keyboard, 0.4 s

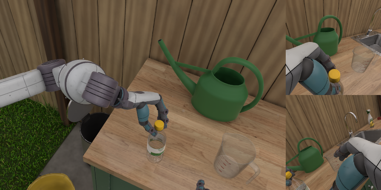R 160 770 297, -4 54 84, 97 -17 16, 119, tips 21 -14 152, 30 130 154, 6 130 155. L 118 787 522, 44 83 -35, -64 1 -77, 22, tips 21 -35 153, 30 -76 155, 6 -78 154. Camera 1910, 7 77 64, 100 -9 0

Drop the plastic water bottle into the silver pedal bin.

L> a7 r29 w11 x15
